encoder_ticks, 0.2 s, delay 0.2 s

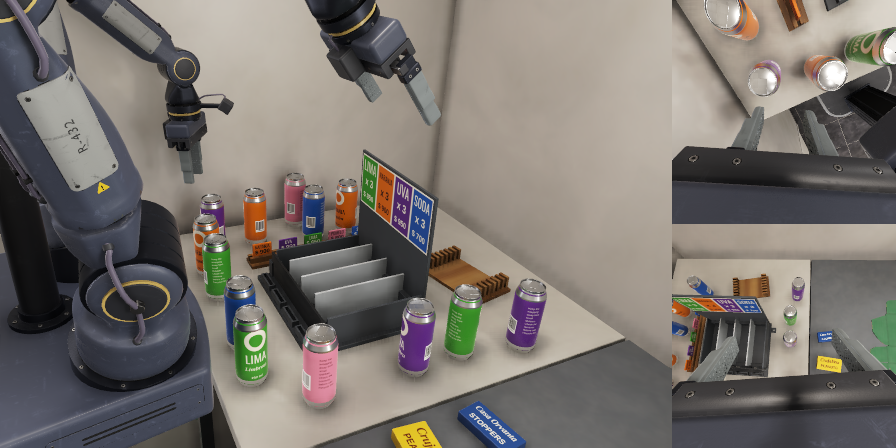R joints 13 -17 26 106 -22 56 16, 407 -236 1293, 61 -2 -79, -3 -100 0, 110. L joints 25 3 10 127 -24 46 -39, 319 304 1025, 4 -4 -100, -64 -77 0, 46. Torso joints 591. Base. Camera -62 -770 1467, 52 73 -45, 83 -56 4
2200,1854,2341,3258,1801,2686,2225,110,2327,2085,2158,3488,1769,2570,1608,46,591,0,0,2048

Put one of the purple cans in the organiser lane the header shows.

2200,1854,2340,3258,1801,2686,2224,110,2368,2160,2126,3474,1821,2410,1615,76,591,0,0,2048
